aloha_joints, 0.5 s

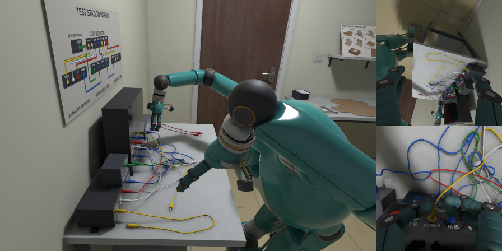R joints 119 78 -83 95 102 -78 -62, 577 -251 137, 16 11 -98, -27 96 6, 19, tips 0 -19 129, 12 18 131, -12 18 130. L joints 144 123 -84 109 -48 102 44, 350 386 299, 12 -41 -90, 96 26 1, 126, tips 0 75 145, 12 -74 147, -12 -74 147. Torso joints 381. Base. Camera 418 820 613, -1 -92 -38, -100 0 4
[2.509, 2.141, -1.465, 1.908, -0.840, 1.786, 0.766, 1.00, 0.000, 0.075, 0.145, 0.012, -0.074, 0.147, -0.012, -0.074, 0.147, 2.084, 1.355, -1.453, 1.659, 1.786, -1.368, -1.081, 0.15, 0.000, -0.019, 0.129, 0.012, 0.018, 0.131, -0.012, 0.018, 0.130, 0.381, 0.000, 0.000, 0.000]

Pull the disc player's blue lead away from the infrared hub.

[2.507, 2.141, -1.467, 1.909, -0.841, 1.784, 0.766, 1.00, 0.000, 0.075, 0.145, 0.012, -0.074, 0.147, -0.012, -0.074, 0.147, 2.006, 1.380, -1.409, 1.770, 1.876, -1.412, -1.812, 0.16, 0.000, -0.019, 0.129, 0.012, 0.018, 0.130, -0.012, 0.019, 0.130, 0.382, 0.000, 0.000, 0.000]
